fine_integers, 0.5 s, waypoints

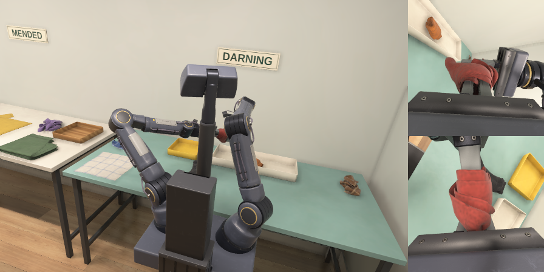R 497 10 305, 11 35 -93, 77 56 31, 19. L 473 30 334, 63 -75 -21, -10 -35 93, 8. Base. Camera -789 -181 861, 89 22 -40, 28 -96 8
49697,995,30487,-13310,-27254,-5779,1886,47272,2981,33430,18051,3589,7133,846,0,0,0

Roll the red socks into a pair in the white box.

49845,755,30443,-13318,-27252,-5780,1336,47212,2977,33458,18050,3572,7134,950,10,-4,0
